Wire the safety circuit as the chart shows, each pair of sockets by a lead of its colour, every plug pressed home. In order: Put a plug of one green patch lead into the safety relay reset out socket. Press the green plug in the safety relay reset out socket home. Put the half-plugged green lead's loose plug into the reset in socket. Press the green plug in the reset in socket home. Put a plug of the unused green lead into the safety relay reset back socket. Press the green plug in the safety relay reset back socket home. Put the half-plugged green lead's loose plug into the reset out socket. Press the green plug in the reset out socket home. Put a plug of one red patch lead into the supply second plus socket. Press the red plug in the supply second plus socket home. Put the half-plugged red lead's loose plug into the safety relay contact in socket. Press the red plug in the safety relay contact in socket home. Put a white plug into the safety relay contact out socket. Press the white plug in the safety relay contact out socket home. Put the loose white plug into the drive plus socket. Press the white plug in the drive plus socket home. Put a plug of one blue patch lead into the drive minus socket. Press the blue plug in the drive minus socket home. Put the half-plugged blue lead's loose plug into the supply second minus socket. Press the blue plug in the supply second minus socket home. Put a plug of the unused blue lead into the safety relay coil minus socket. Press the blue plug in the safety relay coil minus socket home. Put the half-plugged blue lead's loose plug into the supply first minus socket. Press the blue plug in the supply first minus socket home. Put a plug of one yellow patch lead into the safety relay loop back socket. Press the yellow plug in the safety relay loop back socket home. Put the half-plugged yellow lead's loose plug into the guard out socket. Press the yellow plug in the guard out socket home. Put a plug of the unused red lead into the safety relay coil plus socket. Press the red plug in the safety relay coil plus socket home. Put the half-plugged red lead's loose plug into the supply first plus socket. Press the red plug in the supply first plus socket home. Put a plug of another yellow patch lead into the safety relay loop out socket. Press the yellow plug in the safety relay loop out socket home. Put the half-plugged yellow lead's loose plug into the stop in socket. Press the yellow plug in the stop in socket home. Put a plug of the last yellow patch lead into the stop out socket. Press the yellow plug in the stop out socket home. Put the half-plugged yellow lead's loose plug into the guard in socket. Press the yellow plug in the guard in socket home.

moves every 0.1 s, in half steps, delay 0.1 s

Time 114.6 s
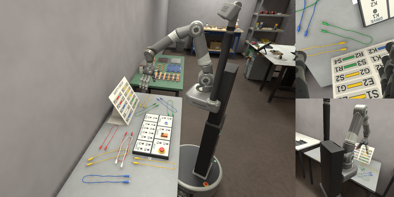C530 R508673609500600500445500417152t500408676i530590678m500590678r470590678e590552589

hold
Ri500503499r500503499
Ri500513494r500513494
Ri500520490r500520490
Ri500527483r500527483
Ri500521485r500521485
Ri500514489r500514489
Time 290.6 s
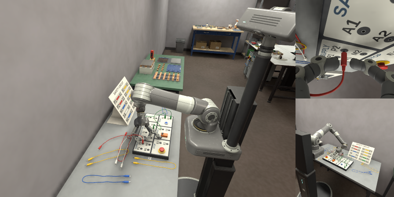C530 R497729488509577437599500514018t500478658i530625656m500519660r470625656e497613456

R499492496535500503500
R499494496534498505500e526498397
R502494494534498505500
R502492494534500505500
R502492494534500505500
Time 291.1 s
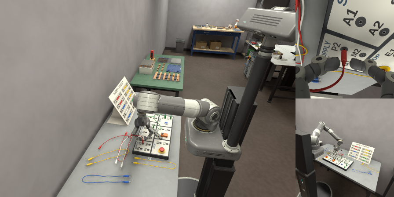C530 R498727488505594465599500515017t500479658i530625657m500519660r470625656e504610428

R502494494532500505500e545520403
R499496496520500503500
hold
hold
hold
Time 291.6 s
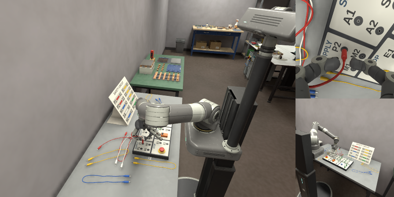C530 R498725487502599487599500515017t500479658i530625657m500519660r470625656e513613409

hold
hold
hold
hold
hold
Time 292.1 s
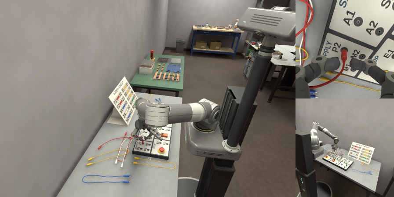C530 R498725487502599486599500515017t500479658i530625657m500519660r470625656e513613410

Rt500503500m500496500
Rt500505500m500495500
Rm500494499
Rt500504500m500494499
Rt500503500m500495500
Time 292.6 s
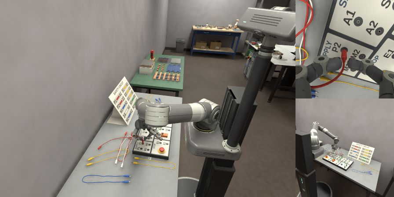C530 R498725487502599486599500515006t500484658i530625657m500513660r470625656e513613410

Rt500503500m500495500
Rt500504500m500495500
Rt500504500m500499500
R500502500t500503498i500499501m500494497r500498501
R501508498t500503498i500498502r500497503
R501516498i500497502r500497503
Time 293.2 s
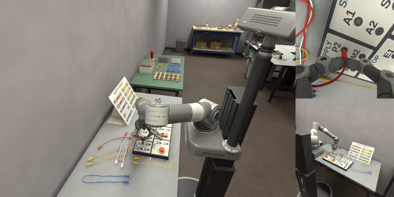C530 R498725487502599486599500515000t500486658i530624657m500510660r470624658e513613410

R501520498i500497502m500493497r500495504
R500526500t500504498i500498502r500497502
R500530500i500496504m500491497r500498501
R501530498499500497500i500495504r500497502
R503528499t500505499i500499501m500490497r500496503
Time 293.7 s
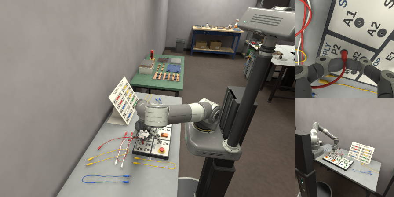C530 R498728487502599486599500515002t500486656i530620662m500511658r470619661e511615410

Ri500500499m500489497
Rt500507500i500499501r500497502
Rt500507500m500488497r500498502
R500524500i500496503
R500514500t500504501i500499500m500492499r500501499
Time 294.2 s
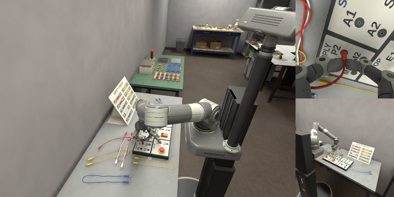C530 R498729487502599486599500515002t500485655i530618663m500511657r470615665e512615410

R503504499t500497502i500504496m500502501r500506495
R503502499500500500500t500492502i500509492m500510502r500510492
R500500500t500491502i500508493m500512502
R500470500t500491503i500505496m500510502e508488496
R496436501498504499500t500496501m500504501
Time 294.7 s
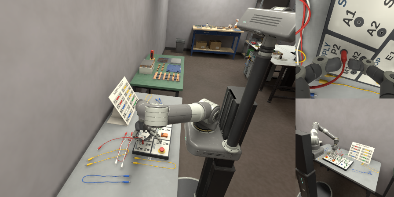C530 R498728487502599486599500515015t500480657i530622659m500518659r470623658e512614410

R467428497496512499500
R431436498496520499500
R406454498495524496500e497470528
R398472495493524496500e484488535
R394486494492524497500e476500540
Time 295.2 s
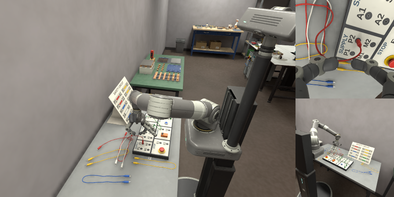C530 R484712486502599484600499501023t500476658i530625657m500522660r470625657e515603413

R392492495494526500500
R392500495494526500500
R390506495494524498500
R392516495494524498500
R392522495492526497500e465536554
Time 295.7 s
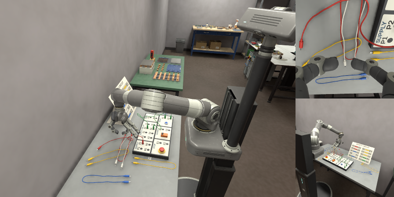C530 R454710484501598478597494477023t500476658i530625657m500522660r470625657e507605426

R396530495492526499500e464544556
R401540494494524500500e463552559
R413552496494522498500e469558555
R429562497494522498500e473562550
R456562498494518500500
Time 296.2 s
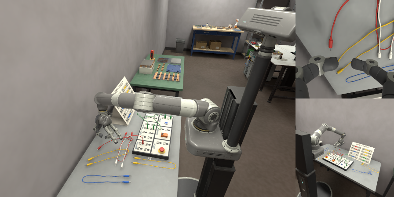C530 R426719483499596472589488456023t500476658i530625657m500522660r470625657e498618442

R479552499496512501500
R494530500497508501500
hold
R501502498
hold
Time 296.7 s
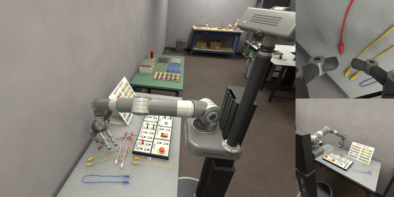C530 R420729483497595469583485447023t500476658i530625657m500522660r470625657e495627448

R500504500
R501518503489500507500
R501534503478502514500
R502538507473504518500
R503536505472504520500
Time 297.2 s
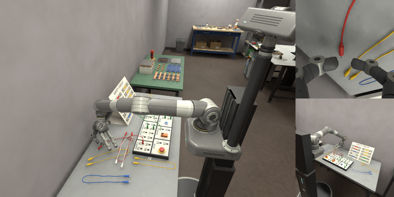C530 R420733482492592462584486448023t500476658i530625657m500522660r470625657e494628451

R503530503473502518500
R501524503473502516500
R501516504482502511500
R501510503
R501506498499500502500
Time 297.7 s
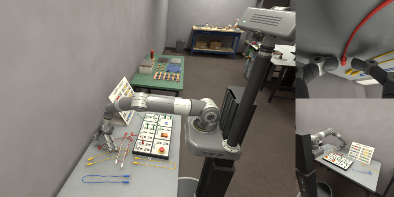C530 R420741483478578442585486449022t500476657i530625657m500522660r470625657e493631464

hold
hold
Rt500504502m500496500
Rt500505501m500495500
Rt500505501m500495500
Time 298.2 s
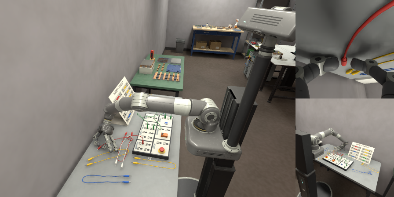C530 R420741483476578442585488449019t500478657i530625657m500520660r470625657e493631464

Rt500504501m500495500
Rm500495500
Rt500502501m500495500
Rt500503501m500495500
Rt500503500m500495499
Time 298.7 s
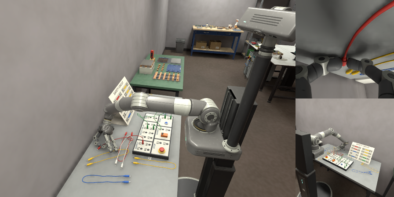C530 R420741483476578442585488449006t500484658i530625657m500513660r470625657e493631465

Rt500502499i500499501m500494497r500499501
Rt500510493i500494505m500481487r500496503
Rt500518487i500493506m500470476r500493506
Rt500521484i500492506m500466471r500493506
Rt500523484i500492506m500464471r500492506
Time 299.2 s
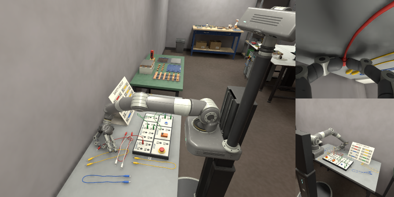C530 R420741483477578442585487449005t500484658i530620661m500512660r470620661e493631465

R500498500i500492506r500492506
R500490500i500492506r500492506
R500476500t500524483i500492505m500463469r500492505
R500464500t500523484i500492505m500464471r500493505
R501458498t500520487i500492505m500468476r500494504
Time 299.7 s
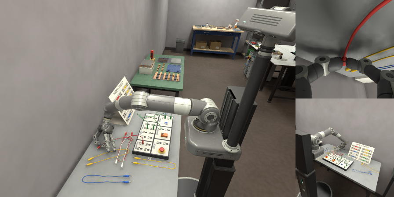C530 R420736483477578442585487449004t500485658i530609669m500512661r470607671e493628464

R501458498t500517489i500492505m500472480r500492505
R500474500t500514491i500492505m500477484r500497502
Rt500512492i500491504m500480487r500501499
R500500500i500493504r500504497
hold
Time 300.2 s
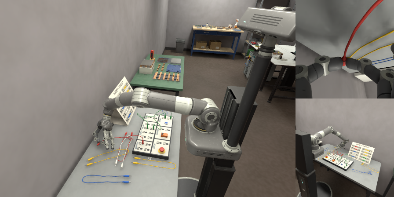C530 R420730483477578442585487449004t500484659i530596676m500512662r470601675e494623463

Ri500507496r500509494
Ri500520488r500509494
Ri500521487
Ri500521485r500509494
Ri500514488
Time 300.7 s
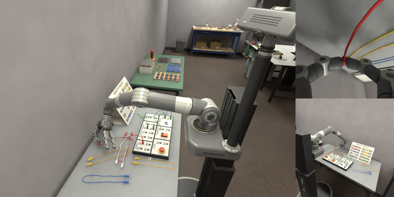C530 R420730483477578442585487449004t500484659i530618663m500512662r470604673e494623463

Rr500509494
Rr500508494
Rr500508494
hold
hold
R506478506497506489500e503492499
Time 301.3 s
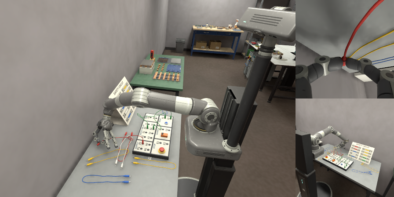C530 R420730483477578442585487449004t500484659i530626655m500512662r470612668e494623463

R513456511497512478500
R525448519497516472500
R537452527496518469500
R546460532496518467500
R551468536496518467500
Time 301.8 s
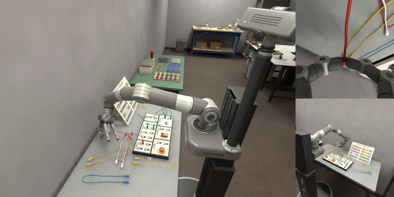C530 R427719488487581442571467438004t500484659i530626655m500512662r470612667e496617465

R553474537496518467500
R555478537498518468500
R554480539501518466500
R557484538501518466500
R557488538501518466500
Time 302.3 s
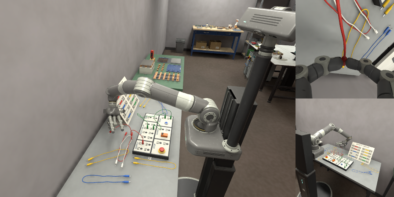C530 R443712498503582442545447428004t500484659i530626655m500512662r470612667e498611471

R556488540501518466500
R556490540503518467500
R556492540505518468500
R557494538505518468500
R557496538505518468500
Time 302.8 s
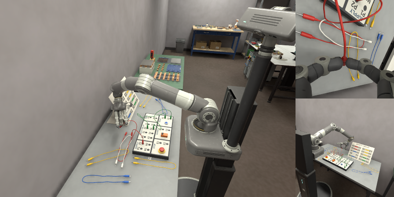C530 R459709510517580443513440421004t500484659i530626655m500512662r470612667e500610478

R558498541507518466500e500512519
R558498541507516466500
R557500538507516466500
R556500540509518467500
R558502541509516467500
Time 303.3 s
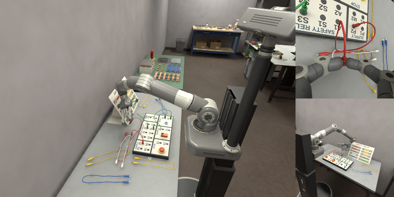C530 R475709521532576443480447418004t500484659i530626655m500512662r470612667e500612484

R559504539511516468500
R557506538511516468500
R557506538511516468500
R558510541513514468500
R556512540515514469500
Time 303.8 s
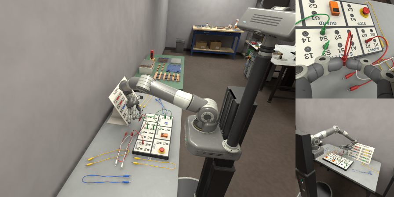C530 R492710532545570445453466419004t500484659i530626655m500512662r470612667e501616491

R557516538515514467500
R553520537515514469500
R546530532514514471500
R536538525513510475500
R521544511508506484500
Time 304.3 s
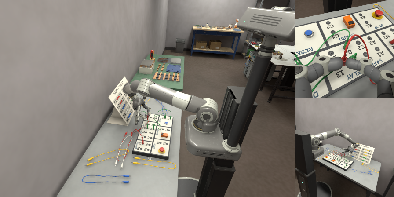C530 R507718543558562447435496424004t500484659i530626655m500512662r470612667e501628499

R506542502
R500526500
R500508500
hold
hold
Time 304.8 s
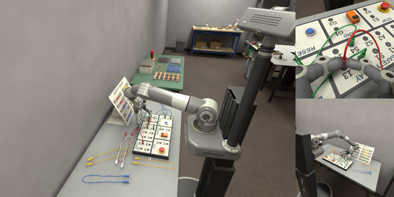C530 R508723543559561447434499425004t500484659i530626655m500512662r470612667e501633501

hold
R498476499
R500450500
R501432498
R501428498
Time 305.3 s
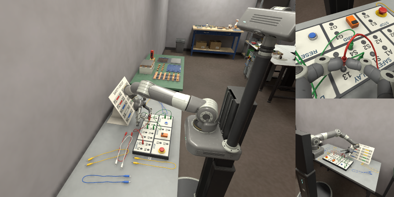C530 R508714543559561447434499425004t500484659i530626655m500512662r470612667e501626499

R498436499e504462489
R500452500
R500474500
hold
hold
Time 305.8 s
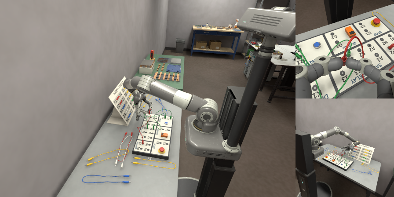C530 R508703543559561447434499425004t500484659i530626655m500512662r470612667e502619497

hold
hold
R505530497497500503500
R510560495494500504500
R507572498495500503500
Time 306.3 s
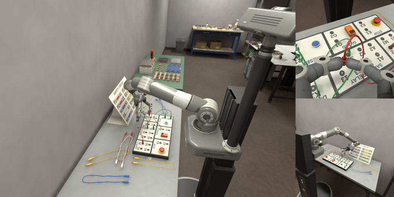C530 R509708542558561446434497425004t500484659i530626655m500512662r470612667e502621497

R497568503
R494558504
R492544506
R494522504
R499506502
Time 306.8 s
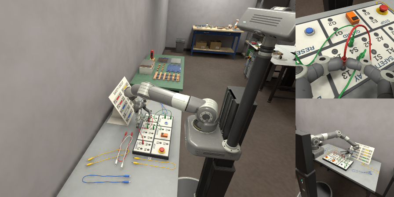C530 R508724543558560445434495425004t500484659i530626655m500512662r470612667e502633502

hold
hold
hold
R500504500499502502500
R502508501
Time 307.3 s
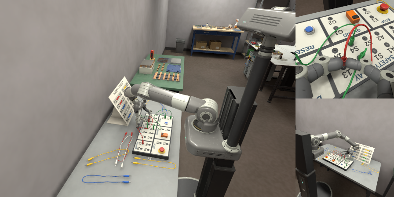C530 R508724543558560445434495425004t500484659i530626655m500512662r470612667e502634502

R502510501
R500510500
R500510500
R500510500
R500510500
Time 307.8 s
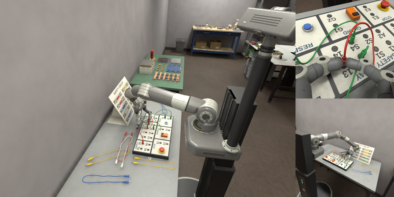C530 R508727544557561445434494425004t500484659i530626655m500512662r470613667e502635503

R501510498
hold
hold
hold
hold
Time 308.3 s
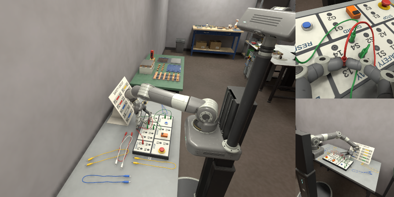C530 R508728544557561445434494425004t500484659i530626655m500512662r470613667e502636503

hold
hold
R500506500
R500508500
hold
hold
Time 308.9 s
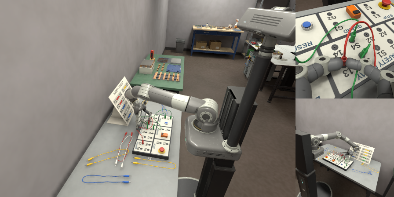C530 R508728544557561445434494425004t500484658i530626655m500512662r470613667e502637503

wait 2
Rt500494499i500499502m500508498r500509493
Rt500493500m500510498
Rt500492499m500511498r500507494
Rt500496500m500505500r500505495
R500500500t500499500m500500501r500505496
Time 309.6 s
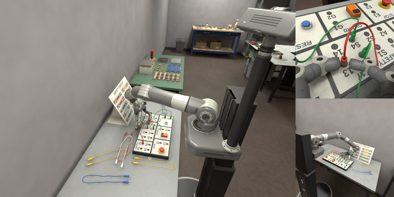C530 R508729544557561445434494425017t500479658i530626656m500520659r470620661e502637503

Rt500501500m500498501
R501498498506500506500
R501494498516502516500
R499492496522502522500
R501492496525500525500
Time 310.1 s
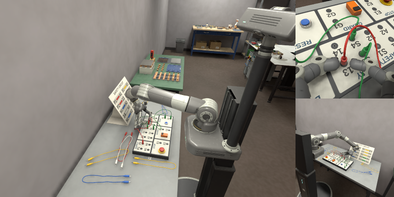C530 R508729543553567448433494426018t500478657i530625657m500519660r470625657e500634499

R503492499525500525500
R501492498525500525500
R501494498524500523500e488476429
R501494498524500523500
R501494496524500523500
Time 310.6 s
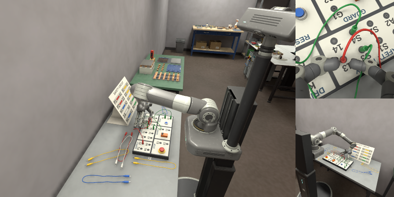C530 R508727543534588465434496425017t500478657i530625657m500519660r470625657e496624479

R503494497526500523500
R503496497526502523500m500500501
R501496496523502525500
R501494496523500525500
R503496497524500523500
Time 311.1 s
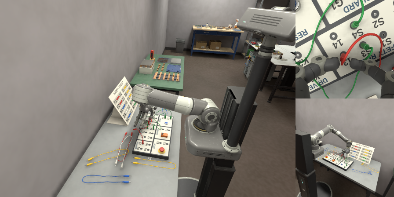C530 R508726543511599487434498425017t500478657i530625657m500519660r470625657e496617462

R501496496524500523500e505492447
R501496496524500523500
R503496499520502517500
R503498499509500510500m500500499
hold
